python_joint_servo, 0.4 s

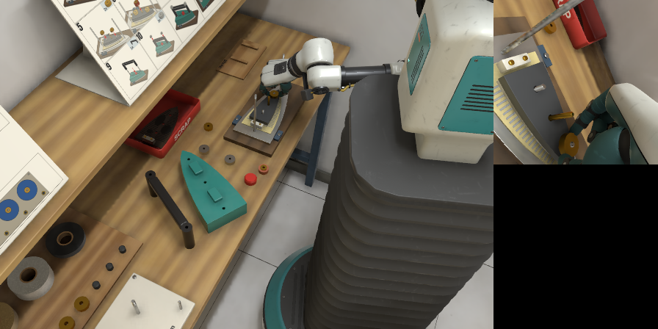R joints -26 19 114 -7 -53 9, 313 -364 65, 0 -33 -95, 100 2 0, 13, tips 15 27 124, 15 65 125, 6 44 73, -10 40 65, -21 39 59. Torso joints 457. Base. Camera 279 649 1035, 7 -61 -79, -99 -12 1
arm.servo_j([-0.452, 0.335, 1.987, -0.128, -0.919, 0.160])
arm.gripper.move(0.013)
arm.move_thumb(0.015, 0.027, 0.124)
arm.move_index(0.015, 0.065, 0.125)
arm.move_middle(0.006, 0.044, 0.073)
arm.move_ring(-0.010, 0.040, 0.065)
arm.move_little(-0.021, 0.039, 0.059)
torso.move(0.457)
base.move(0.000, 0.000, 0.000)

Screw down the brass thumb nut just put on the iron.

arm.servo_j([-0.278, 0.124, 1.858, -0.513, -1.222, 0.594])
arm.gripper.move(0.000)
arm.move_thumb(0.016, 0.038, 0.121)
arm.move_index(0.017, 0.053, 0.122)
arm.move_middle(0.006, 0.044, 0.068)
arm.move_ring(-0.010, 0.040, 0.060)
arm.move_little(-0.020, 0.039, 0.054)
